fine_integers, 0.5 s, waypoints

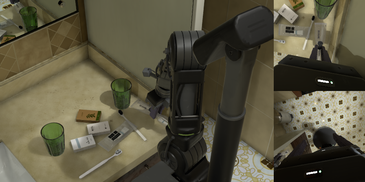R 388 53 1074, 0 0 -100, 0 -100 0, 110. L 230 490 870, 0 27 -96, 100 0 0, 15. Camera -553 -354 2039, 47 57 -68, 76 -65 -2
38773,5347,107374,31400,2,-37,11000,22958,48971,87039,-20757,-20728,-2913,1523

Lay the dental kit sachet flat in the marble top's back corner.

38775,5355,107372,31412,2,-9,11000,22924,49002,87533,-20748,-20721,-2861,1320
